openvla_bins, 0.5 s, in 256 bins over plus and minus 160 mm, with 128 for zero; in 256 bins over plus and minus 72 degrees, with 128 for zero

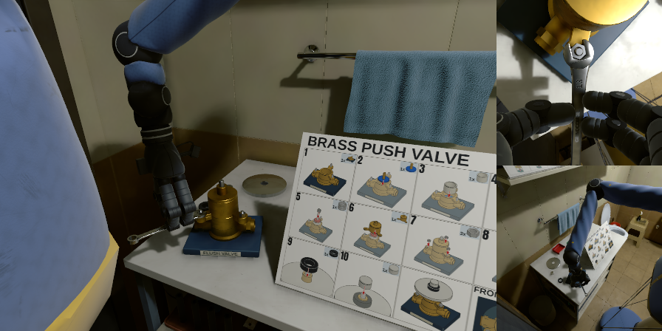R -156 123 683, 13 96 25, 53 15 -83, 6, tips 0 -16 159, 15 12 161, -15 13 161. Camera 1276, -4 -91 -42

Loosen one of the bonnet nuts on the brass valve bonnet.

140 132 119 127 98 115 0 128 128 128 128 128 128 128 128 128
